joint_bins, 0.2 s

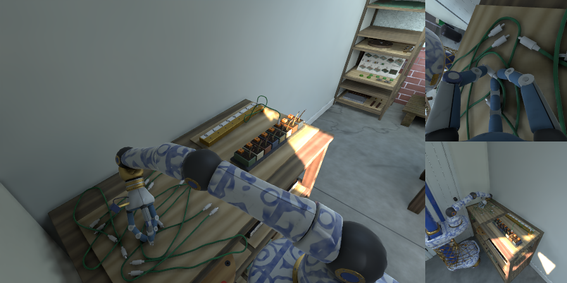R joints -17 71 -9 46 34 104 15, 510 221 870, -67 30 -68, 71 -2 -70, 16, tips 0 -27 146, 10 5 147, -9 3 146. Torso joints 521. Base. Camera 95 332 1537, 56 -54 -63, -72 -70 -3

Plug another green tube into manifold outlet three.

128 128 128 128 128 128 128 25 128 131 129 126 127 128 130 127 128 128 128 128 128
